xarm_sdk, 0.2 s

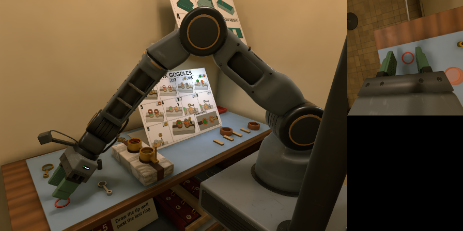R 397 480 911, 4 68 -74, 100 -6 0, 46. Base. Camera -129 553 1291, 71 -60 -36, -64 -77 3
arm.set_servo_cartesian([397.1, 479.6, 910.7, 180.0, -42.6, 86.8])
arm.set_gripper_position(420)
base.move(0.0, 0.0, 0.0)

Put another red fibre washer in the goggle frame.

arm.set_servo_cartesian([397.4, 480.9, 900.9, 180.0, -42.9, 86.7])
base.move(0.1, 0.0, 0.0)
